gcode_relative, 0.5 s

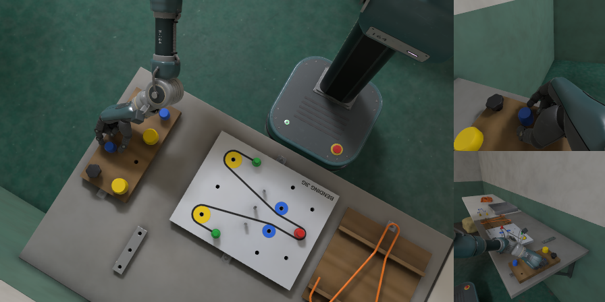R 572 -474 43, 71 10 -69, 14 -99 1, 23, tips 15 20 124, 15 74 126, 6 44 74, -10 40 66, -22 39 60. Base. Camera 622 -97 1184, -16 -9 -98, -50 87 0

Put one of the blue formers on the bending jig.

G91 G1 X0.3 Y-0.3 Z-0.7 A0.0 B0.0 C0.0 S14.1
M100 (thumb) -0.4 5.6 0.0
M100 (index) 0.1 -6.3 -0.9
